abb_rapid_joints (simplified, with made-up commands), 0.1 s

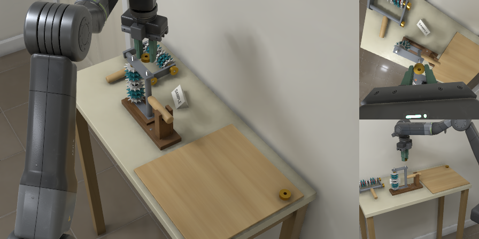R joints -26 45 51 0 85 -165, 647 216 245, -1 -1 -100, 19 -98 0, 28. Torso joints 492. Camera -207 -527 1102, 58 43 -70, 59 -80 0
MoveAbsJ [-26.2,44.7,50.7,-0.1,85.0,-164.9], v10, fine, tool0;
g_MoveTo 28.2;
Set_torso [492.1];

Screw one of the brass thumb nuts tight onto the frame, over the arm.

MoveAbsJ [-26.2,44.7,51.2,-0.1,84.0,-164.9], v30, fine, tool0;
g_MoveTo 0.7;
